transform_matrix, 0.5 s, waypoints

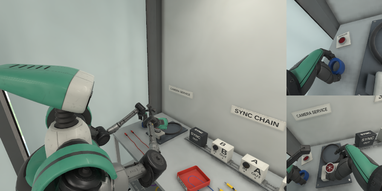R 573 283 123, 19 71 -68, 97 -25 0, 52, tips 15 1 125, 15 92 125, 6 43 74, -10 40 66, -21 39 60. L 548 472 33, 0 0 -100, -54 -84 0, 51, tips 15 -14 125, 24 -81 126, 6 -79 125, -10 -43 56, -22 -41 51. Base. Camera 66 -548 714, 40 85 -36, 90 -44 -4
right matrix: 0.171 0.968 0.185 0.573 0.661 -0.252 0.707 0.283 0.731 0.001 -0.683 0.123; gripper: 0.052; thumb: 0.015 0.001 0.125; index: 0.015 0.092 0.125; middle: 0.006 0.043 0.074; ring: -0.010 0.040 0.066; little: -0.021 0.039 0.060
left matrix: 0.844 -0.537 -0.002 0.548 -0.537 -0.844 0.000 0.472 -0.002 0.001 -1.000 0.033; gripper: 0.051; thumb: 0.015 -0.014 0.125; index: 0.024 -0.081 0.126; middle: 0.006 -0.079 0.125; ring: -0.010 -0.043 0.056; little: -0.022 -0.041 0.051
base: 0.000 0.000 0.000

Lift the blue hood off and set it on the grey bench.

right matrix: 0.171 0.968 0.185 0.572 0.661 -0.251 0.707 0.284 0.731 0.001 -0.682 0.123; thumb: 0.015 0.001 0.124; middle: 0.006 0.043 0.075
left matrix: 0.844 -0.536 -0.001 0.548 -0.536 -0.844 0.001 0.471 -0.001 0.000 -1.000 0.020; gripper: 0.036; thumb: 0.016 -0.031 0.122; index: 0.023 -0.072 0.125; middle: 0.006 -0.071 0.123; ring: -0.011 -0.043 0.056; little: -0.021 -0.041 0.051
